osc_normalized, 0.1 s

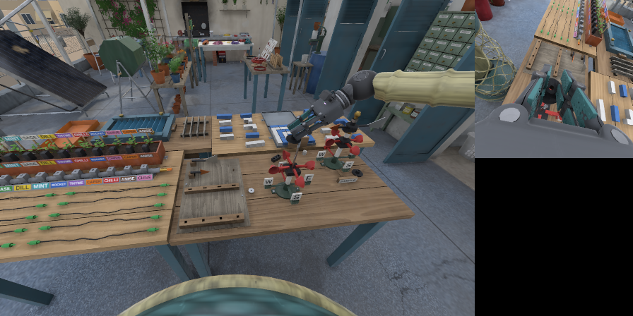R 658 -205 345, -10 77 -64, 99 13 0, 21. Base. Camera 135 0 676, 75 0 -66, 1 -100 0

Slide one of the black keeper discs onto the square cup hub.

[0.010, -0.054, -0.003, 0.000, 0.000, 0.000, 0.74, 0.000, 0.000, 0.000]
